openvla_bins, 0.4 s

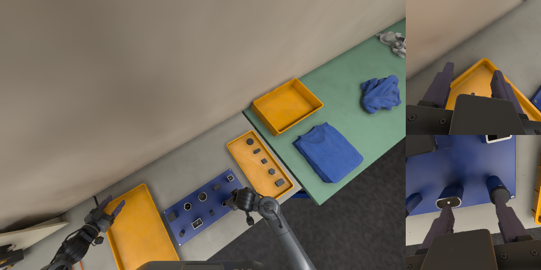R 161 322 792, 0 36 93, 85 -48 19, 64. L -405 310 738, 25 -47 85, 95 29 -11, 59. Base. Head 0 69. Camera 971, 0 -36 -93

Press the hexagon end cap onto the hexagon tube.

196 90 143 128 128 128 174 128 128 128 128 128 128 159 128 128 128 128 128
